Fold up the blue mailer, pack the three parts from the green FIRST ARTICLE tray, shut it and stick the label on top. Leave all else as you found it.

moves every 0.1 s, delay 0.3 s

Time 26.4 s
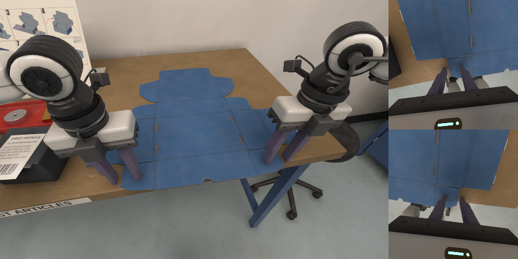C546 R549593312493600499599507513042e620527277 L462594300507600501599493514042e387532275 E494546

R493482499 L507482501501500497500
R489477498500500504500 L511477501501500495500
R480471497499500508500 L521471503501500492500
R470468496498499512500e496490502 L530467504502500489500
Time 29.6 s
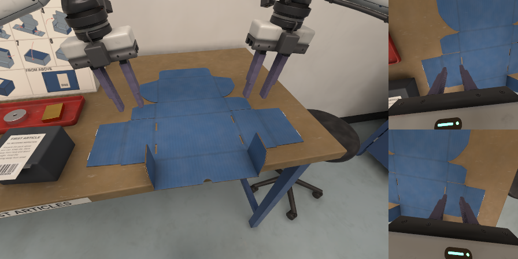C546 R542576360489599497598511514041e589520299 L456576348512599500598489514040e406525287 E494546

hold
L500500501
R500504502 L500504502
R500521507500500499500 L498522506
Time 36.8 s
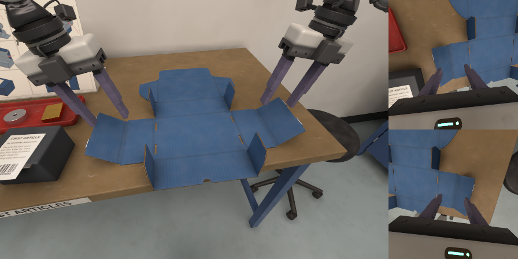C546 R558575343479598497597521514070e614524283 L444576327521598503597479513070e381529269 E494546

R502507500
L500500500
hold
R499501500 L500501500
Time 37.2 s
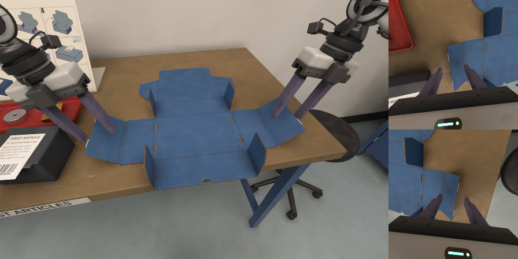C546 R565586344476597497596524514070e617528280 L438586326524597503596476513070e377534265 E494546

R496505499500500502500 L503505501500500498500
R492509499499500504500 L508509502501500496500
R487504499499500506500 L514504503501500493500
R482496498499500507500 L518496503501500493500
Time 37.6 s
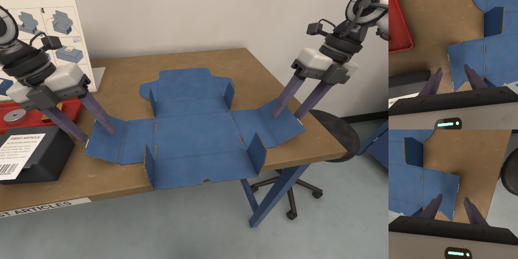C546 R564586344475597497596525514070e617529280 L438587327525597503596475513070e377535265 E494546

R479491497500501500500 L521491503500500501500
R479489497501500490470e486485512 L521489503499500510470
R485493498502500485500e482482515 L515493502498500515500
R493499499502500483460 L507499501498500516460
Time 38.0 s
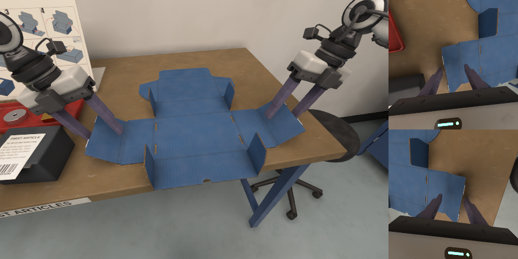C546 R557586343470595496594530513070e616530282 L446586328530595504594470513071e379536267 E494546

R498501500502500484460 L502500501498500515460
R499500500502500487467 L500500500498500514460
R500500500502500493500 L500500500499500508479
R500500500501500498500
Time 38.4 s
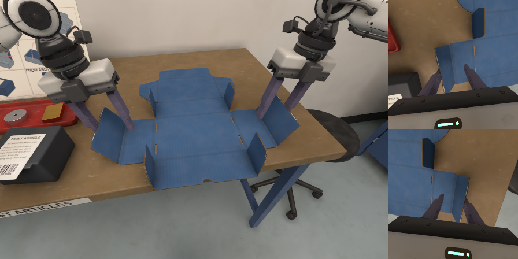C546 R553584342491600499599509513038e608523288 L449585328510599501599490513047e390530278 E494546

L500501500500500500500
R500501500499500500484 L500501500500500500484
R500501500
R500499500500500499500 L500499500500500501500
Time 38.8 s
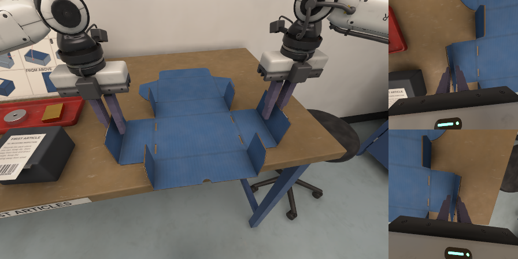C546 R553584343500600501599500513016e606522290 L449585328500600500599500513016e393528280 E494546

R497487499500500496500 L503488500499500504500
R492474499501500493500 L508475501499500507500
R486470498501500493500 L514470502499500507500e525476511
R482472497501500494500 L519471502499500506500e529468509
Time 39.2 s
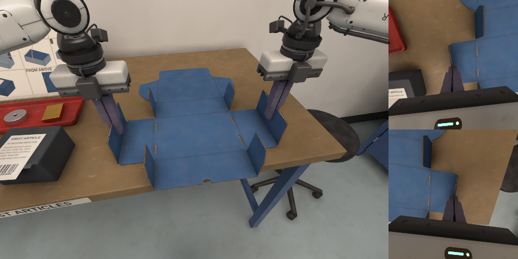C546 R552582342503600500599497513002e605521290 L450582328498600499599502513002e395527281 E494546

R477475497501500494500 L523475503499500506500e534465507
R474479497501500494500e470482509 L526480504499500506500e537467505
R475486497501500495500e473481505 L524486504500500505500e534474503
R481492498501500498530e482483501 L518491503500500502530e522486502
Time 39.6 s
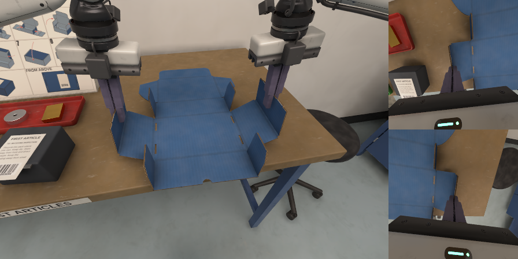C546 R545569341515599502598485513002e594513295 L457570329485599498598515513002e408514285 E494546

R499499500499500505500e507496495 L501499500501500494500
R516504503498500513540 L484504498502500487540
R523501503498500517540 L477501497502500484540
R523492503498500517525 L477492497502500483526
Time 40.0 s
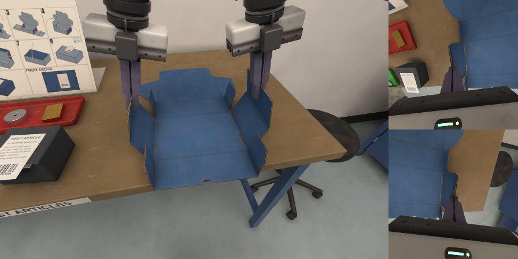C546 R539566340518598503597482513002e588507295 L463566330483599498598517513002e416507286 E494546

R522479503497500515500 L478479497502500484500
R520471503498500512500 L480471497502500488500
R512479502499500507500 L488479498501500493500
L496493499
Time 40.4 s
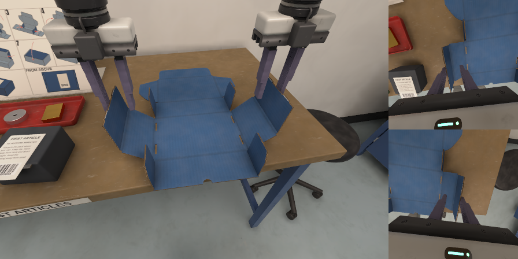C546 R548563342495600500599505514042e603512288 L454564329505600501599495513042e395511277 E494546

hold
hold
hold
R500500500
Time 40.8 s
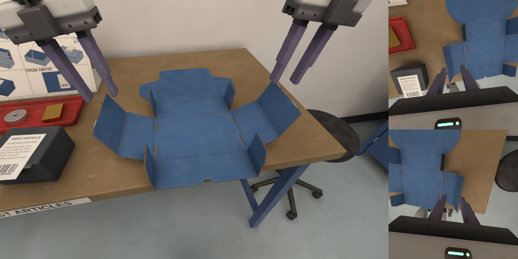C546 R552556342486599498598514514044e606512287 L450557328514599502598486513045e392511274 E494546

hold
hold
R496500498501508501507 L511502490506499504496
R493501496501516501514 L523503479513499507492e497487491
R493500494501518501500 L527503475515499508500e500483491
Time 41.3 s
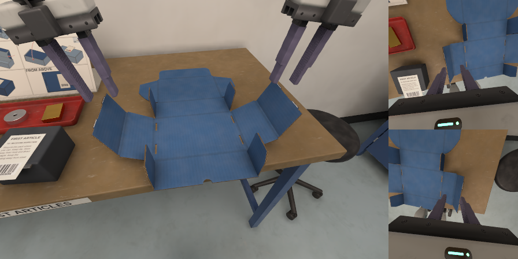C546 R552556342487599498598513514044e605512287 L450557328514599502598486513045e392511274 E494546

R492501495501518502521 L525504476514499508490
R492502495501518502500 L525508477514499507500
R492501495501518501507e504495494 L525511477515499506500
R492501495501518501500 L523518479516499505500
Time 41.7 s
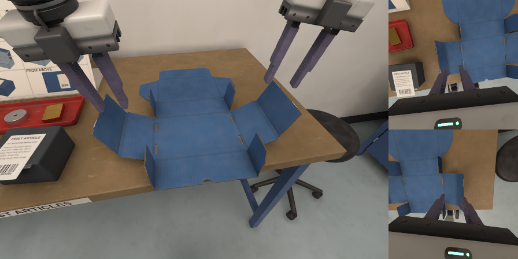C546 R548557340485599505598516485065e608512285 L462559317500597526599496513035e393505271 E494546

R492501495500518502506 L521524481516500504500
R492501496500518502500 L519524484514500502500
R493501496501517501500 L514520487511500501500
R495500497501510501500 L508512493506500500500
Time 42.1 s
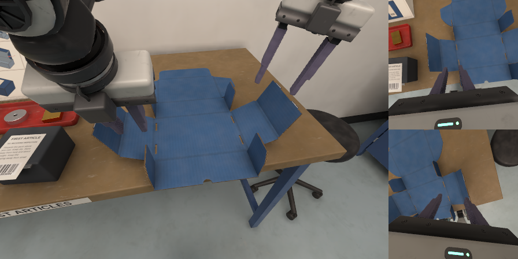C546 R545557338485598509591518461078e609510283 L471566309493588546599500513035e401499274 E494546

hold
R500500500
R500500500500500500500
hold
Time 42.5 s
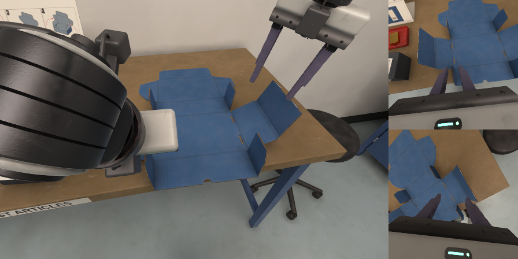C546 R543558337485598513583519448078e610510282 L475572306492583556599500513035e407498277 E494546

hold
R498501498500506500505 L500518500
R495501497500511501510 L500535500
R494501497501513501500 L500536500e509514512
R495500497501513501509 L500527499
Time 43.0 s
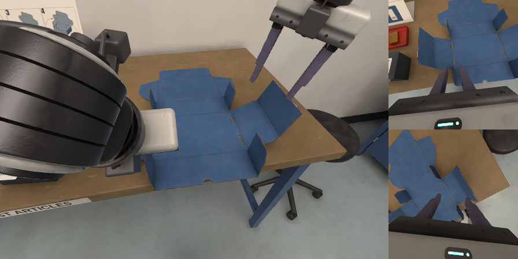C546 R543558337485598513582519446078e610509282 L475573306493583556599500514035e408500278 E494546

R495500496501513501500 L500514499
R495501496500512501500e498493498
R497501497500507500500
hold
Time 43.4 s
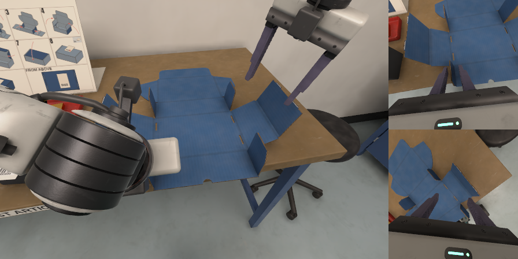C546 R541558335487598517570521431092e609508281 L475587306493583556599500514035e411505283 E494546

hold
L500500500500500500465
hold
hold
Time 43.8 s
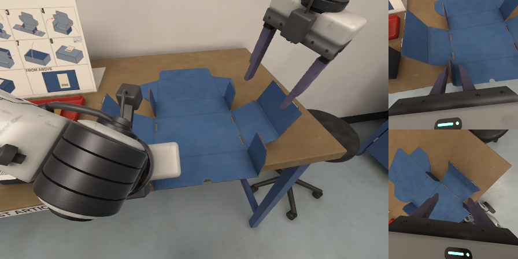C546 R540558334488598519563522426092e609507281 L475587306493583555599500513035e411505283 E494546

hold
hold
hold
R500500500500501500504 L500500501499500500500
R498500499500504501500 L500499503492500499500
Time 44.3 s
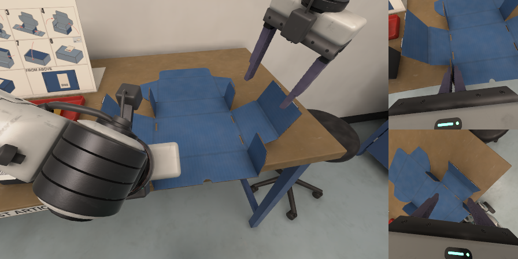C546 R540558334488598518563522426092e609507281 L475587306493583555599500513003e411505283 E494546

R496501498500508501507 L499497504486500498500
R496501497501510500500 L499497505483500498500
R496500497501510500511 L499498505483499498500
R497500498500510501500 L500498505482499498500
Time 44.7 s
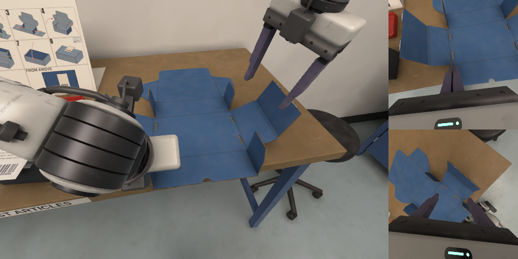C546 R539558334489597520556522421099e609506281 L475586307494590543599500513002e406506281 E494546

R496501498500510501504 L499499505482500498500
R496501497501510501500 L499500505482500497500
R496500497501510501503 L499500505482499497500
R496500497500509501500 L499500505483499498500
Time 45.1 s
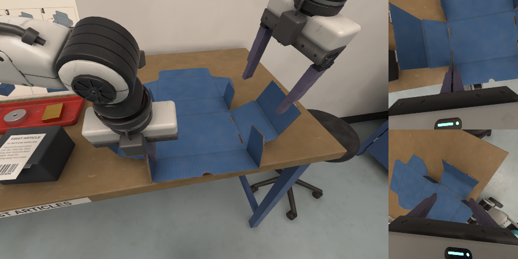C546 R537558333491597522545523414107e608505281 L474585309497598521599500513002e403510281 E494546

R496501497500509501504 L499501505483500498500
R496501497500510500500 L499501505482500498500e511510509
R496501498501510500504 L499502505482500498500e514510510
R496503498501510501500 L499502505483500498500
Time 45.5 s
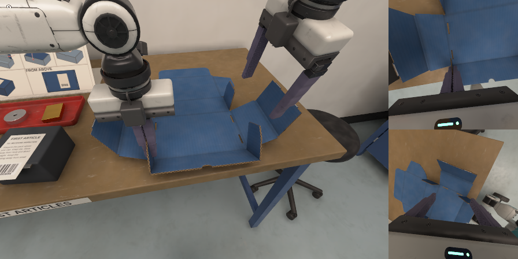C546 R535559331494597524529525408114e607504281 L474584312502600491599499513002e405515284 E494546

R497505499500509501500 L499503505483500498500
R497512504500506500500 L499503505482500499500
R497519509500504500500 L499503505483500499500
R498525513 L499502503490500499500
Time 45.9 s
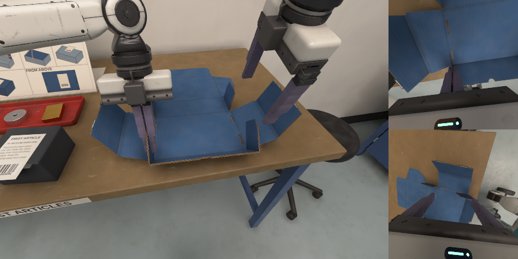C546 R534560330496597526517526405118e604502282 L474585314505595468599499513002e412521289 E494546

R498526514e497507507 L499502500497500500514
R498516508 L500501499
hold
hold
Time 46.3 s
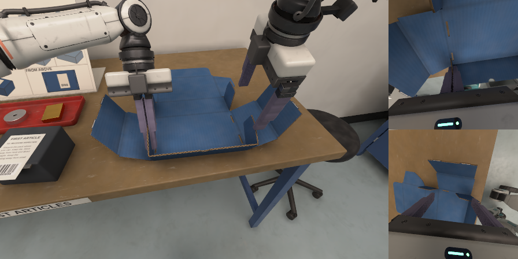C546 R533569335497597525513525404119e602505286 L474585315507588453599500514002e418525292 E494546

hold
hold
R501507503 L499499503501500500516
R500508507503501501500 L498495514507500501500
